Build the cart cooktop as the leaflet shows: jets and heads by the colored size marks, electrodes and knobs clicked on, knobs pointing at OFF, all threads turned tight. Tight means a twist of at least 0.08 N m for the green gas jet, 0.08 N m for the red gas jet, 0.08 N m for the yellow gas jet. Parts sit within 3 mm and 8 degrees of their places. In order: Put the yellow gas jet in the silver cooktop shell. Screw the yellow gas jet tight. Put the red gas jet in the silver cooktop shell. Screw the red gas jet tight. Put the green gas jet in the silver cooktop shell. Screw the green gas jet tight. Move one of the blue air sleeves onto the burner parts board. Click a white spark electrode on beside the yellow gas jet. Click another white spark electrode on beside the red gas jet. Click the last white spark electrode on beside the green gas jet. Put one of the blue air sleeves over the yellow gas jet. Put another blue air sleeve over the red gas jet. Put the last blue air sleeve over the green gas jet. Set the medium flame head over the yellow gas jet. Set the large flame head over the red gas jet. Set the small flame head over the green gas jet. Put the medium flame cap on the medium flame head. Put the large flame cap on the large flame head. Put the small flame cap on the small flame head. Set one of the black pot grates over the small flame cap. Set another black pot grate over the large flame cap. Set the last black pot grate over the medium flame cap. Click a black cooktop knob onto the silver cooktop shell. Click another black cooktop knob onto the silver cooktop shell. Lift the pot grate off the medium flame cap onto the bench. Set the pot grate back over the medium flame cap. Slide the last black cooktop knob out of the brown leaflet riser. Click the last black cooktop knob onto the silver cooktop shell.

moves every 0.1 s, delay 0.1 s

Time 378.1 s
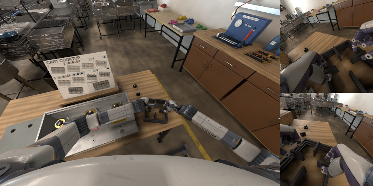C552 R549666339455589506513500599012t515528624i515566625m506543575r490540566l478539560e618607247 L516666343522597497487500401013t515472624i515433625m506457574r490460566l478461560e424616290 E500552

R500504500t500504500i500495500 Li500504500e500501499
Rt500504500i500495500 Lt500497500i500504500
Rt500504500i501495500 Lt500497500i501504500
Rt500504500i501495500 Lt500497500i501504500
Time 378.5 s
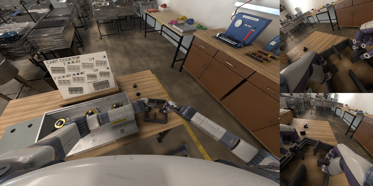C552 R549667339455589506513500599004t515533624i516561626m506543575r490540566l478539560e617608246 L516667343522597497487500401007t515469624i515437625m506457574r490460566l478461560e424616289 E500552

Rt500504500i501495500 Lt500497500i501504500
Rt499504500i500495500 Lt500497500i500504500
Rt500506498i500494498m500500499l501500499 Lt500496500i500504500
Rt501516494i502484493m500500497r500500497l501500498 Li500504500
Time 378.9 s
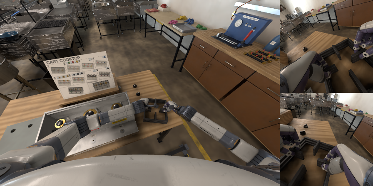C552 R549667339455589506513500599000t515535625i516557626m506543575r490540566l478539560e617608247 L516667343522597497487500401002t515466624i516442625m506457574r490460566l478461560e424616289 E500552

Rt503525488i505475487l501500497 Lt500497499i500504499l501500499
Rt503527488i505474487m500500497r500500497 Lt501487495i502514494m500500498r500500498l501500498
Rt503527488i505473487m500500497r500500497l501500497 Lt502477490i504523489m500500497r500500497l501500497
R500497500i505474487m500500497r500500497 L500499499t503473488i505525487m500500497
R500489500m500500497r500500497l501500498 L500490499m500500497r500500497l501500497
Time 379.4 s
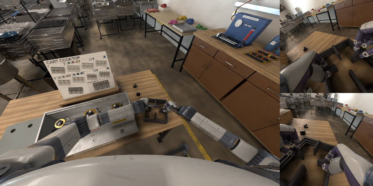C552 R549667339455589506513500599000t515537624i516556625m506544571r490540563l479539557e617609246 L516667343522597497487500401000t516464624i516444625m506456572r490460565l479461558e424616289 E500552

R500479500m500500497r500500497l500500498 L501479500m500500497r500500497
R500466501501499501500 L501465500501499499500m500500497l500500497
R500457500500498501500m500500497r500501497l500500498 L499457499501498500500i505525488m500500497r500500497e497490511
R496453501500497500500 L496454498500498500500e495488513
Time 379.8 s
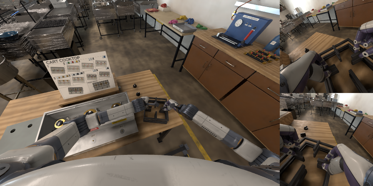C552 R549662338455589506513500599000t515537624i516556625m506544568r490540560l479539554e619606246 L516662343522597497487500401000t516463624i516444625m506456569r490460562l480461556e423615290 E500552

R491456502500497500500m500500497l500501498 L490456499500498500500m500500497r500499497l500499498e492487511
R478467503 L478466500500498500500e482489504
R466477503500498500500m500501498r499501499 L466477500500498500500e471489498
R457488502500498500500 L457488500m500499497r500499498l500499499e463490491
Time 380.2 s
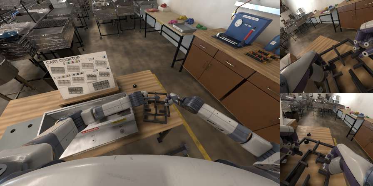C552 R547645339455589505510500600000t515537624i516556625m506544565r491541557l479540552e622602252 L513645342522597499490501400000t515463624i516444625m507456566r490460559l479460553e419611294 E500552

R455492503m500501499l500501500 L455493501499499500500e462490487
R455496502500498500500r500501499 L455496501500499500500e462489485
R456496502 L455497501500499500500r499499499l500499499e461487483
R456496502 L456496501500499500500e463486482
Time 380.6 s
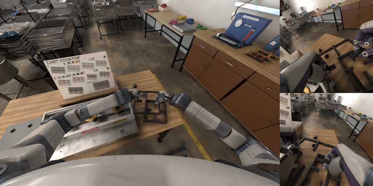C552 R528641341455589503508500600000t515537624i516556625m506545563r490542557l478541551e610611260 L494641343522597499493500400000t515463624i516444625m507455563r490459557l478459552e404607289 E500552

R456496502500499500500 L455496501500498500500e464484481
R455496502501498500500 L454496500e465482480
R455496503501498500500 L455496500500499500500e466480480
R456496502 L455496501500499500500e469479479
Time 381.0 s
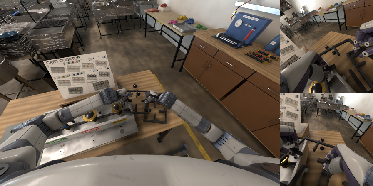C552 R509640343455589503506500600000t515537624i516556625m506545563r490542556l478541551e595618269 L476640344522597499495500400000t515463624i516444625m507455563r490458556l478458551e389600281 E500552

R456496502500499500500 L456497501500499500500e471478478
R456496502500499500500 L456496501500499500500e473476478
R456496502500498500500 L455496500500499500500e474475478
R456496502 L456496501500498500500e477475479
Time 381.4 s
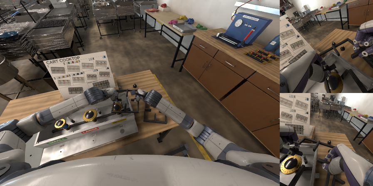C552 R493639344455589502504500600000t515537624i516556625m506545563r490542556l478541551e580622276 L459639345522597500496500400000t515463624i516444625m507455563r490458556l478458551e377592272 E500552

R458496502 L458497501
R465496502501499501500 L465496501
R475497501 L474497499
R487497500 L486497499
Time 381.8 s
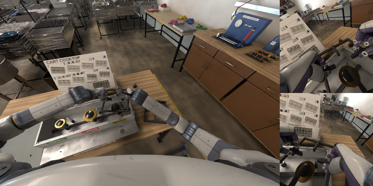C552 R474638346455589501502500600000t515537624i516556625m506545563r490542556l478541551e565622282 L441638346522597500498500400000t515463624i516444625m507455563r490458556l478458551e369582264 E500552

R496498499500500500500
hold
L501498500
hold
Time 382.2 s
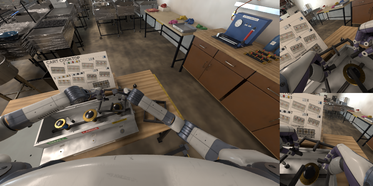C552 R470638346455589501502500600000t515537624i516556625m506545563r490542556l478541551e562622282 L436638346522597500498500400000t515463624i516444625m507455563r490458556l478458551e367580262 E500552

hold
Rt505527488r500501499l500501499
R501497499
L501498498
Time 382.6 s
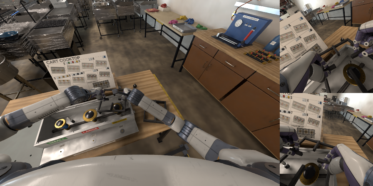C552 R470638346455589501502500600000t515537624i516556625m506545563r490543556l478542551e562622282 L437638346522597500498500400000t515463624i516444625m507455563r490458556l478458551e367580263 E500552

hold
R500498499 L500498499
hold
B499503503
B496512512
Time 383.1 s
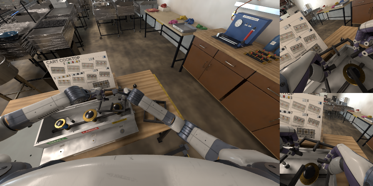C552 R470638346455589501502500600000t515537624i516556625m506545563r490543555l478542550e562622282 L437638346522597500498500400000t515463624i516444625m507455563r490458556l478458551e367580262 E500552

B491526525
B487540538
B485551548
B485557555
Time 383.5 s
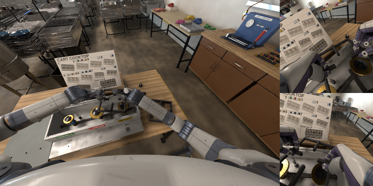C552 R469638346454589501502500600000t515537624i516556625m506545563r490543555l478542550e559622282 L436638346522598500498500400000t515463624i516444625m507455563r490458556l478458551e364580262 E500552

B486561558
B489560557
B492555551
B495546543
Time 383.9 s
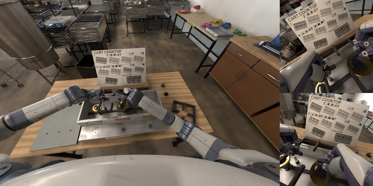C552 R470638346455589501502500600000t515537624i516556625m506545563r490543555l478542550e562622282 L437638346522597500498500400000t515463624i516444625m507455563r490458556l478458551e367580262 E500552

B498536533
B500521521
hold
hold
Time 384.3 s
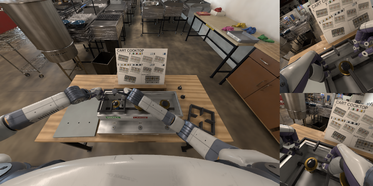C552 R471638346455589501502500600000t515537624i516556625m506545563r490543555l478542550e564622283 L437638346523597500498500400000t515463624i516444625m507455563r490458556l478458551e369580263 E500552

hold
hold
hold
hold
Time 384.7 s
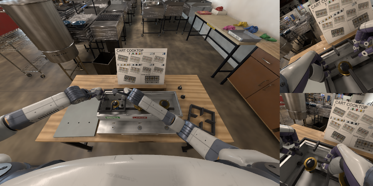C552 R470638346454589501502500600000t515537624i516556625m506545563r490543555l478542550e560622282 L436638346522598500498500400000t515463624i516444625m507455563r490458556l478458551e366580262 E500552

hold
hold
hold
hold
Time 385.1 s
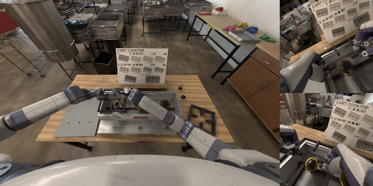C552 R470638346455589501502500600000t515537624i516556625m506545563r490543555l478542550e562622282 L437638346522597500498500400000t515463624i516444625m507455563r490458556l478458551e367580262 E500552

R501506499501501500500 L501506500501501500500
R503514498502502501500 L502513500502502501500
R503518498 L503517500
R502514499 L502514500
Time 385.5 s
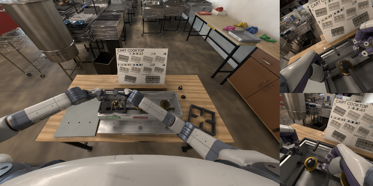C552 R471641346454589502503499600000t515537624i516556625m506545563r490543555l478542550e563623280 L437641346522598501497501400000t515463624i516444625m507455563r490458556l478458551e368581262 E500552

R501507499 L501507499
hold
R500498499
L500498499
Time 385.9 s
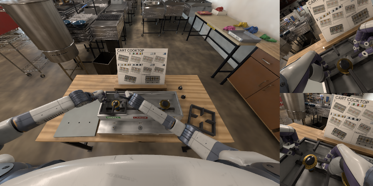C552 R471645345454589503504499600000t515537624i516556625m506545563r490543555l478542550e563624278 L437645346521598501496502400000t515463624i516444625m507455563r490458556l478458551e368583262 E500552

hold
R501499500501500500500 L500499500
R501500500501499500500 L500500500501500500500
R501501500 L500502499
R501502500 L500502499
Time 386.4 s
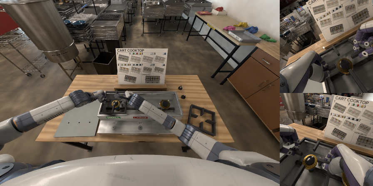C552 R471646346454589504504498600000t516537624i516556625m506545563r490543555l478542550e563624278 L437645346522598501496502400000t515463624i516444625m507455563r490458556l478458551e368584262 E500552

R500503499 L500503499
R500504499 L500503499
R501504499 L500504499
R501504499 L501504499
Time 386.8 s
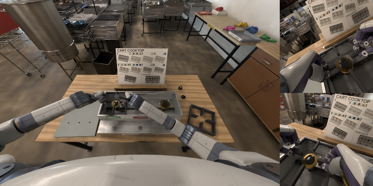C552 R471648346454589503503498600000t516537624i516556625m506545563r490543555l478542550e563625278 L437647346522598502497503400000t515463624i516444625m507455563r490458556l478458551e369584262 E500552

R501504499 L501505499
R501504499 L500504499
R500498500500500500500 L500498500500500500500
hold
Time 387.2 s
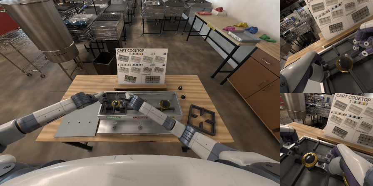C552 R471650346454589504503497600000t516537624i516556625m506545563r490543555l478542550e563625277 L437649347522598502497503400000t515463624i516445625m507455563r490458556l478458551e369586263 E500552

hold
hold
hold
hold
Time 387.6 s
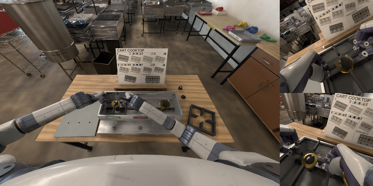C552 R471649346454589504503497600000t516537624i516556625m506545563r490543555l478542550e563625277 L437648346522598502497503400000t515463624i516444625m507455563r490458556l478458551e369585262 E500552

Rt503522491i504478490 L501497499t502480492i504521490r500499500
Rt501508497i501491497 L501499499t501492497i502508497
Rt500499500i500501500 Lt500501500i500499500r500501500
Rt500497500i500503500 Lt500503500i499497500r500501500
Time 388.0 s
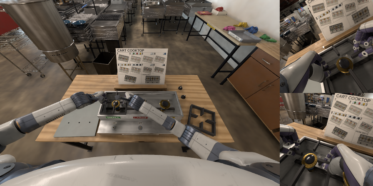C552 R471649346454589504503497600000t515537624i516556625m506545563r490543555l478542550e563625277 L438648346522598502497503400000t515463624i516444625m507455563r490457556l478458551e369585262 E500552

Rt501496500i500505500 Lt500505500i499496500
Rt501488500i500512500m500500503r500499502l500499501 L499499499t500512500i499488499m500500502r500502502l500500502
Rt500490500i499512499m500499506r500498506l501498505 Lt500510501i499488500m500501507r500501506l500501503
Ri499508500m500499504r500498504l500498504 Li499492500m500501505r500501505l501503505
